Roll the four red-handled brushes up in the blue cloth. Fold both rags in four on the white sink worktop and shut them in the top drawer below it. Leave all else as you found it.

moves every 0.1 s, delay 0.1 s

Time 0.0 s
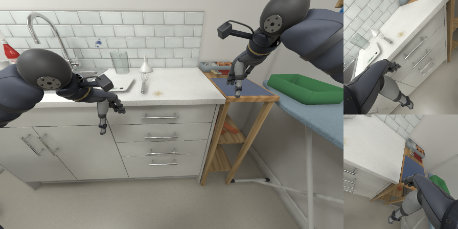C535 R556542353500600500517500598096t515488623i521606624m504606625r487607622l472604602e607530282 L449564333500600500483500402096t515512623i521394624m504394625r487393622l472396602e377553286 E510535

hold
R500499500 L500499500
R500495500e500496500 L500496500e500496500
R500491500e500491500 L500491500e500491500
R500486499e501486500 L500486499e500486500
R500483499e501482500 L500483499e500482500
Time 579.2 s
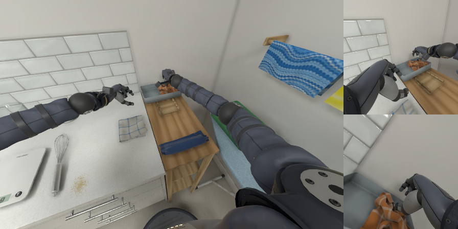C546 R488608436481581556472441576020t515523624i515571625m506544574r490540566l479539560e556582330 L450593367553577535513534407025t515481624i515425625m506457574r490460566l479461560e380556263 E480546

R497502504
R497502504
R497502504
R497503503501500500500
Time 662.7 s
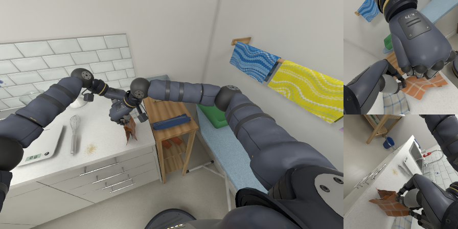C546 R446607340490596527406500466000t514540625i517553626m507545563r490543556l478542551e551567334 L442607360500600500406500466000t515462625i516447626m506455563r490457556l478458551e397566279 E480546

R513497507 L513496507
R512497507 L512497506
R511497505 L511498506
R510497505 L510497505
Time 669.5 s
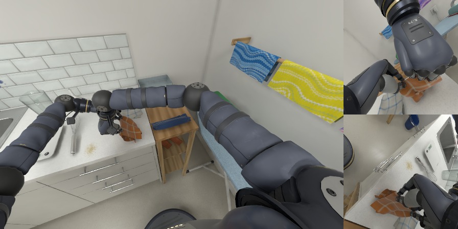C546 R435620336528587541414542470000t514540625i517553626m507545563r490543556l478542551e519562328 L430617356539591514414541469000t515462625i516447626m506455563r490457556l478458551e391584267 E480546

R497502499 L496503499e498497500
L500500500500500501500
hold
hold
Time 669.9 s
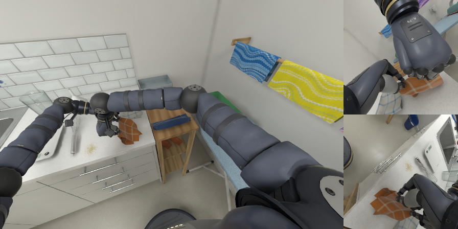C546 R434621336527587541414541470000t514540625i517553626m507545563r490543556l478542551e519563328 L429618356538591514414541469000t515462625i516447626m506455563r490457556l478458551e391583267 E480546

hold
R501496500501499503500 L501495500501499502500
R503493500502498505500 L503491500502499505500
R505491501503498506500 L505488500503499506500
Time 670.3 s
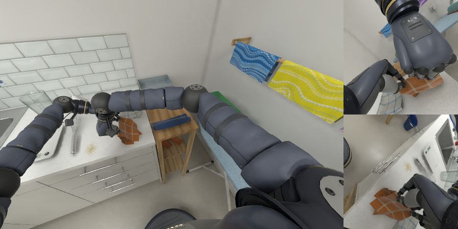C546 R434620336525587542413539469000t514540625i517553626m507545563r490543556l478542551e520563328 L429617356536592515413539469000t515462625i516447626m506455563r490457556l478458551e391583267 E480546

R505491501503498506500 L505488500503498506500
R505490501503499507500 L504488500503498506500
R504490500503499507500 L504487500504498507500
R504489501503498508500 L504486500504498508500
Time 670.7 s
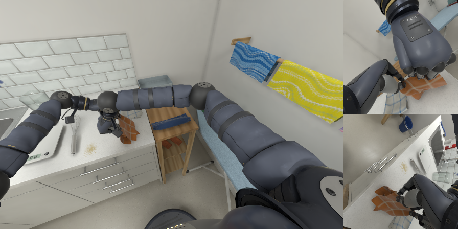C546 R436616337515587546411532469000t514540625i517553626m507545563r490543556l478542551e526562331 L430612356527594520411532468000t515462625i516447626m506455563r490457556l478458551e388581265 E480546

R506488501504498508500 L505485499504498508500
R507488501504497509500 L506484499505498508500
R506488501505497509500 L506484500505498509500
R505490501506498509500 L506485500506498509500
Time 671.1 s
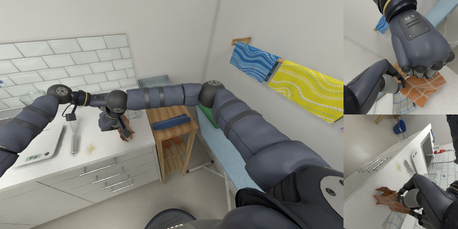C546 R437611337502586552408522467000t514540625i517553626m507545563r490543556l478542551e535562333 L432606356514595527408523467000t515462625i516447626m506455563r490457556l478458551e384577263 E480546

R504492501506498509500e518499503 L505487500507498508500
R503496502507499508500 L504490499508499508500e493490495
R502498503509499508500 L504491499508499508500
R502499503509499507500 L504492500509499507500
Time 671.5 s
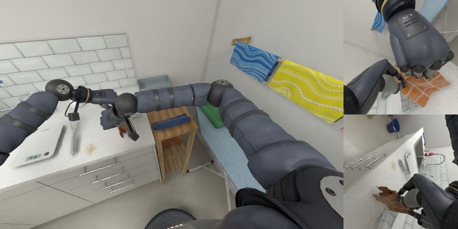C546 R438608338490579560407514467000t514540625i517553626m507545563r490543556l478542551e542562334 L434601357501593537407514467000t515462625i516447626m506455563r490457556l478458551e382572262 E480546

R502500503509499507500 L504493500509499507500
R502500503509499507500 L504493500509499507500
R502500503509499507500 L503493499508499506500
R502500503508499506500 L503494499508499506500
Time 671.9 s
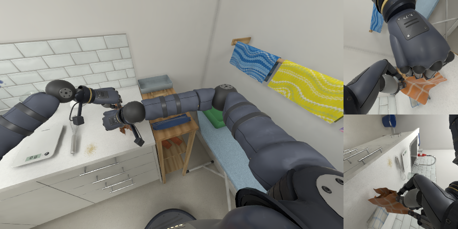C546 R439607340481569570406508467000t514540625i517553626m507545563r490543556l478542551e547566334 L435597357491587549406509467000t515462625i516447626m506455563r490457556l478458551e380570260 E480546

R501500503507499506500 L503494500508500506500
R501500503507500506500 L503495500507500506500
R501500502507500505500 L503495500506499505500
R501500502506499505500 L503495499506499504500
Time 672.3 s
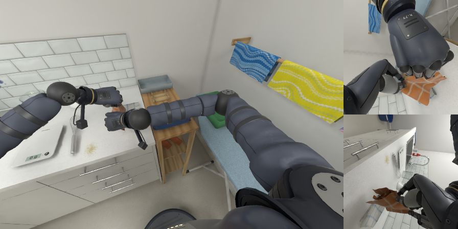C546 R439607342475558577406503467000t514540625i517553626m507545563r490543556l478542551e551572333 L436594358483579559406504467000t515462625i516447626m506455563r490457556l478458551e379569258 E480546

R501500502506499505500 L502495499506499504500
R501499502506500504500 L502496500505499504500
R501500501505500504500 L502496500505500504500
hold
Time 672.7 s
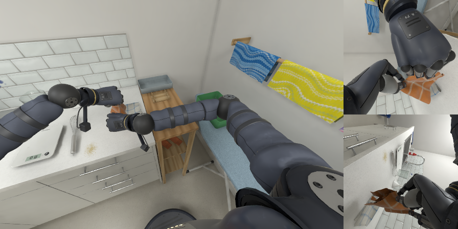C546 R439606343471550581406500466000t514540625i517553626m507545563r490543556l478542551e553576332 L436592358478574564406501466000t515462625i516447626m506455563r490457556l478458551e378569258 E480546

L501500499501500501500
R500499500
L500500500
hold
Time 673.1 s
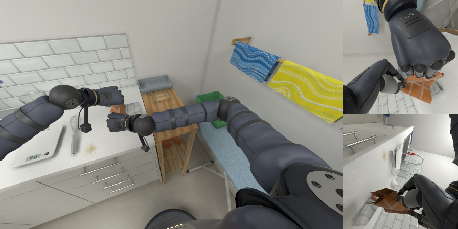C546 R439606343470549582406499466000t515540625i517553626m507545563r490543556l478542551e553577332 L437592358477572565406500466000t515462625i516447626m506455563r490457556l478458551e378569257 E480546

hold
hold
hold
hold
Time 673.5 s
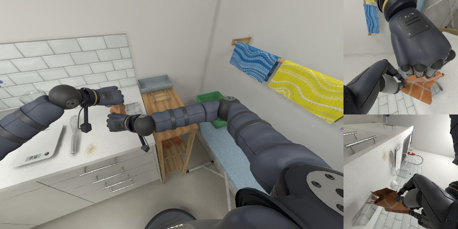C546 R439606343470549582406499466000t515540625i517553626m507545563r490543556l478542551e553577332 L437592358477572565406500466000t515462625i516447626m506455563r490457556l478458551e378569257 E480546

hold
hold
hold
hold
hold
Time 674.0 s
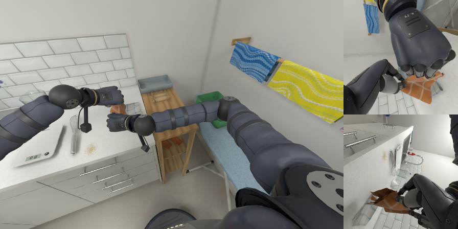C546 R439606343470549582406499466000t515540625i517553626m507545563r490543556l478542551e553577332 L437592358477572565406500466000t515462625i516447626m506455563r490457556l478458551e378569257 E480546

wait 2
Rt501510497i501491497m500500501r500499501l501499501
Rt501497499i500504499m500499505r500498504l500499501
Rt501483500i499518500m500501508r500498507l501497505
Rt501479499i499521499m500499509r500498508l500498505
hold
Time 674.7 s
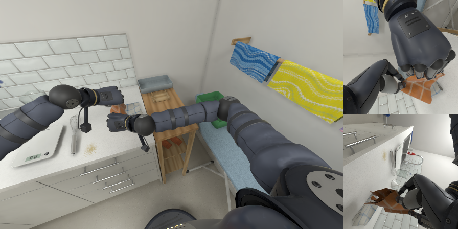C546 R439606343470549582406499466009t515531625i516564626m507545569r490541561l479540554e553577332 L437592358477572565406500466000t515462625i516447626m506455563r490457556l478458551e378569257 E480546

Rm500499504l500500502
Rr500500501l501500502
Rr500500501
Rl500500502
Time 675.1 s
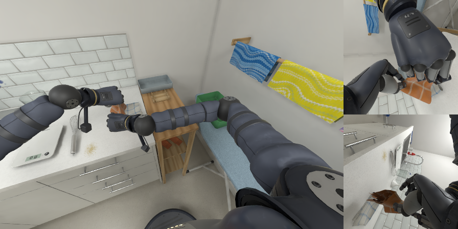C546 R439606343470549582406499466026t515519624i515575625m507543574r490540565l479539558e553577332 L437592358477572565406500466000t515462625i516447626m506455563r490457556l478458551e378569257 E480546

hold
Rl500500501
hold
R505501495
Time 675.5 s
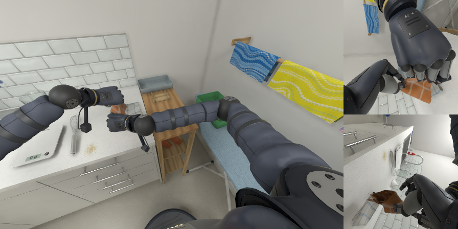C546 R439606343470549582406499466026t515518624i515575625m507543574r490540566l478539559e553577332 L437592358477572565406500466000t515462625i516447626m506455563r490457556l478458551e378569257 E480546

R513502488
R517502484
R517501485499500501500
R514500491496501502500
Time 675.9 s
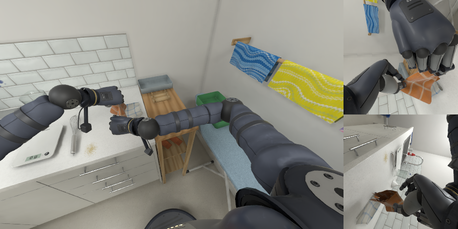C546 R444607339470549582406499466026t515518624i515575625m507543574r490540566l479539559e557579331 L437592358477572565406500466000t515462625i516447626m506455563r490457556l478458551e378569257 E480546

R510500497493502503500
R507500500491502504500
R506499502490502504500
R507498503490502505500e512497499
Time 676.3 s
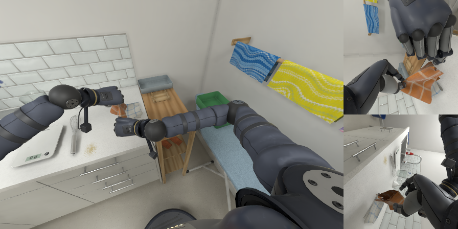C546 R449607336469556577405491469026t515518624i515575625m507543574r490540566l479539559e564581330 L437592358477572565406500466000t515462625i516447626m506455563r490457556l478458551e378569257 E480546

R507498503490502505500e512497499
R507497504489503505500 L500499499500498499500
R507497504489503505500 L499499499499496498500
R508498504489503505500 L498499499499494497500
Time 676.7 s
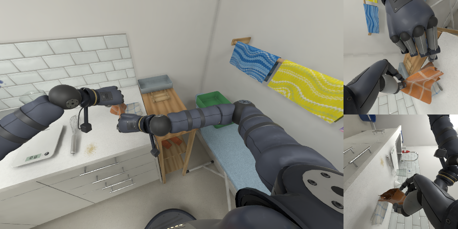C546 R451607337468564570405481474026t515518624i515575625m507543574r490540566l479539559e567580329 L436592358477572565406501465000t515462625i516447626m506455563r490457556l478458551e378569257 E480546

R508498504488503506500 L498499499499494496500
R509499504487503506500 L498499498499494496500
R509498504487503506500 L498498498499494497500
R509498505487503506500 L498498498499493496500
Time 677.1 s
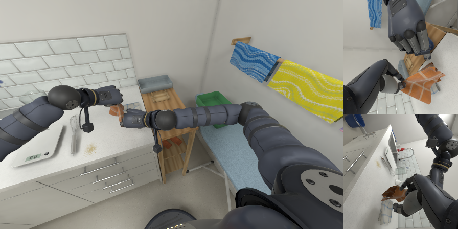C546 R455606339464574557407468484026t515518624i515575625m507543574r490540566l479539559e575581327 L435592357475575561410506456000t515462625i516447626m506455563r490457556l478458551e378570257 E480546

R509498505487503506500 L498498498499493496500
R509499505486503507500 L498498498499492496500
R509498506486503507500 L498498498499492496500e499499499
R507499506485504507500 L498498498499492495500
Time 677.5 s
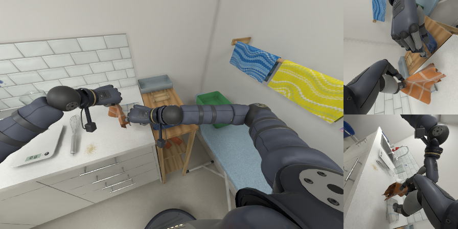C546 R458606340460580545410458494026t515518624i515575625m507543574r490540566l479539559e580581325 L434591356473577558415510448000t515463625i516447626m506455563r490457556l478458551e378571256 E480546

R504499506485504507500 L497498498499492495500
R502499506485503507500 L497498498499491495500
R502499507485504507500 L496498498499491495500
R502499507484504507500 L497498498499491495500
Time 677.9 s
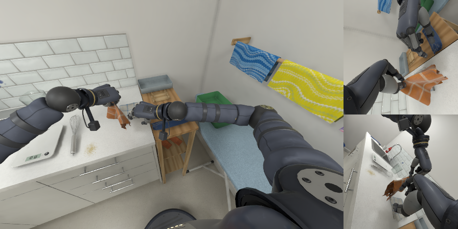C546 R460605342453584529414449509026t515518624i515575625m507543574r490540566l479539559e583581324 L433590355472580553423515437000t515463625i516447626m506455563r490457556l478458551e378571256 E480546

R502500507484504508500 L497498497499490495500
R502500507484504508500 L497498497498490494500
R502500507484504508500 L497497498498490494500
R502499507484504507500 L497497498499489494500
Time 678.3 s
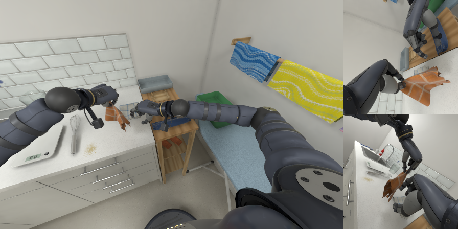C546 R461605345445583512422444527026t515518624i515575625m507543574r490540566l479539559e585582322 L432590354471583547435519427000t515463625i516447626m506455563r490457556l478458551e378573256 E480546

R502500507484503507500 L496498497499489494500
R502500507484503508500 L496498497498489494500
R501500506485504508500 L496497497498489494500
R501501506485504507500 L496498497499489494500
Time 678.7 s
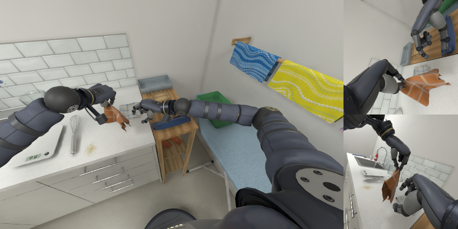C546 R461605347436577495430444545026t515518624i515575625m507543574r490540566l479539559e587581322 L430589352472587541449523417000t515463625i516447626m506455563r490457556l478458551e379574256 E480546

R502501506484504507500 L496498497499489493500
R502501506485504507500e502492502 L496497498498489493500
R501500505485503507500e501488504 L496497498498489494500
R502500506486503507500 L496498497499489494500
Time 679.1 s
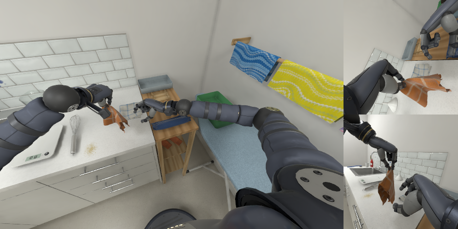C546 R461605349428567483439450561026t515518624i515575625m507543574r490540566l479539559e588581322 L429588351475590535466525409000t515463625i516447626m506455563r490457556l478458551e379575257 E480546

R502501506486504506500e501509496 L496498497499489494500
R502501505486503506500e500526489 L496498497498489494500
R502501504487503506500e499528488 L496498498498490494500
R502501505488503506500e499521490 L496498498498490495500
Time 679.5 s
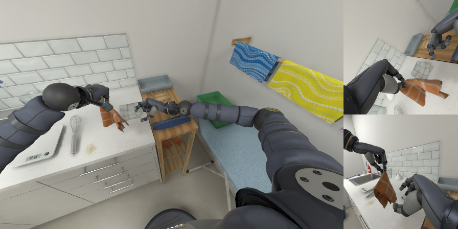C546 R462605351420553472447460575026t515518624i515575625m507543574r490540566l479539559e588586319 L427587350479594528486526404000t514463625i516448626m506455563r490457556l478458551e381576258 E480546

R501501504487503506500 L496498498499490495500
R500501504488503506500 L497497497499491495500
R501501504488503506500 L497498497499492495500
R501501504489503506500 L497498498499492495500
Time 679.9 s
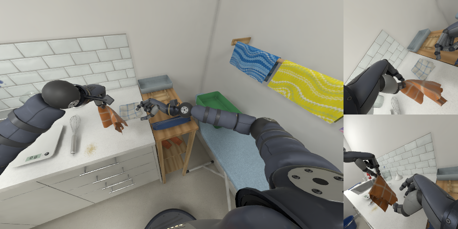C546 R462605353415542468453469583026t515518624i515575625m507543574r490540566l479539559e587591317 L425587349482595524500524403000t514463625i516448626m506455563r490457556l478458551e381576259 E480546

R501501503489503505500 L497499498499492495500
R501501503490502505500 L497498498498492496500
R501501503490502505500 L497498498499492496500
R501501503490502504500 L497498498499493496500
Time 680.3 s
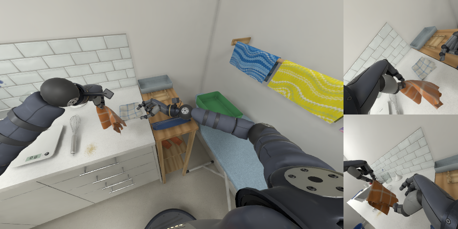C546 R462605355411530465459479589026t515518624i515575625m507543574r490540566l479539559e586597314 L424586348486597520513522403000t513463625i516448626m506455563r490457556l478458551e382576260 E480546

R501500503491502504500 L497499498499493496500
R500500503491503504500 L497499498499493496500
R500501503491503504500 L497499498499494497500e500498501
R501500503491502504500 L498498499499494497500
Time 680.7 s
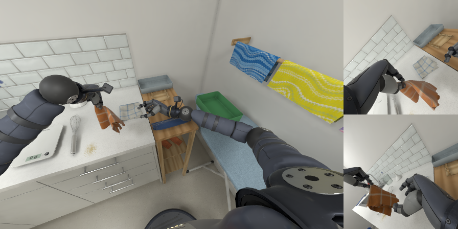C546 R462604356408518465463491593026t515518624i515575625m507543574r490540566l479539559e585599312 L423586347491598518526520405000t513463625i516448626m506455563r490457556l478458551e383576261 E480546

R501501502491502505500 L498498498499494496500
R501500502494502504500 L499499499499496497500
L499500499
R500500500499500500500
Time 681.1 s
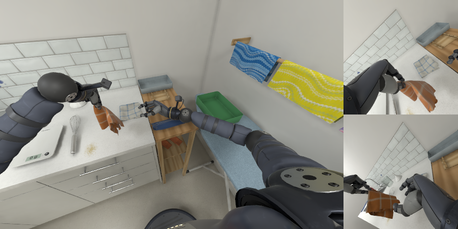C546 R463604357406509466466499594026t515518624i515575625m507543574r490540566l479539559e585602310 L422585346494599516533517407000t513463625i516448626m506455563r490457556l478458551e383576262 E480546

hold
hold
hold
hold
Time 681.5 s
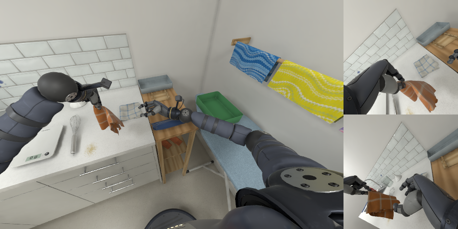C546 R463605357406509466466500594026t515518624i515575625m507543574r490540566l479539559e585602311 L422585346494599516533517407000t513463625i516448626m506455563r490457556l478458551e383576262 E480546

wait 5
R499499497503501498500t500493500i500507500
R499498493506503497500
R499497492507504497500
R499498492507504497500
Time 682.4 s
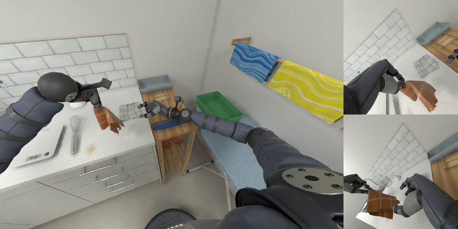C546 R462604356406512468468497595034t515513624i515581625m507543574r490540566l479539559e587598313 L422585346494599516533517407000t513463625i516448626m506455563r490457556l478458551e383576262 E480546

R499497492507504497500
R500498492507504497500
R501499492508505496500
R501499492508505496500
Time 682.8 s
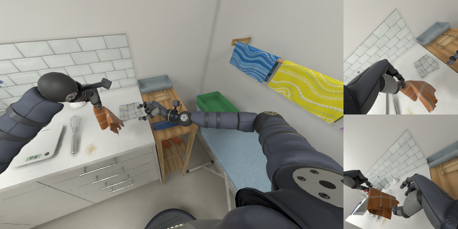C546 R462604353405519476473488596036t515511624i515582625m507543574r490540566l479539559e589584320 L422585346494599516533517407000t513463625i516448626m506455563r490457556l478458551e383576262 E480546

R500498491508505496500
R499498490508505496500
R498498490509505496500
R498498489510505496500
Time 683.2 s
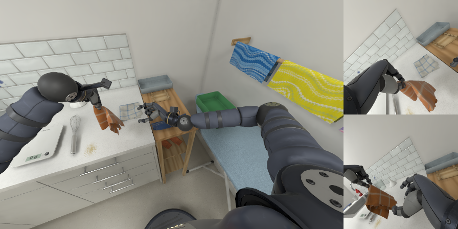C546 R462603349405528488481476595036t515511624i515582625m507543574r490540566l479539559e588576324 L422585346494599516533517407000t513463625i516448626m506455563r490457556l478458551e383576262 E480546

R498498489510506495500
R499498489510506495500
R499497488510506495500
R499498487511507495500
